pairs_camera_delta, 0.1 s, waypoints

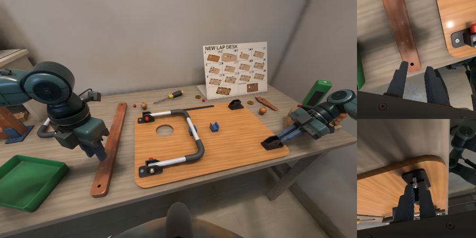R 403 76 544, -64 64 43, 13 64 -76, 9. L -226 96 382, 0 77 64, 95 20 -25, 28. Base. Head 0 40. Camera 452, 0 -77 -64

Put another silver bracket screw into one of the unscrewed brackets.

R: position x=+0 y=+5 z=+4 rotation rx=-0.6 ry=+0.2 rz=-0.1 grip=-9 | L: position x=+0 y=+0 z=+0 rotation rx=+0.4 ry=-0.1 rz=-0.4 | base forward=+0 left=+0 turn_left=+0.0 | head pan=+0.3 tilt=-0.1
